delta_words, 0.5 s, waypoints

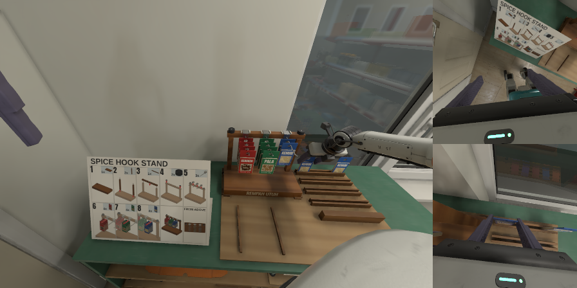R 444 508 557, 2 87 49, 100 0 -4, 67. L -303 106 134, 0 100 0, 87 0 50, 128. Base. Head -30 36. Camera 1385, 0 59 81, 100 0 0

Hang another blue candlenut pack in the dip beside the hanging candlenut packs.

R right 0 tipaway 0 close 13 L right 0 B500500500 E501500
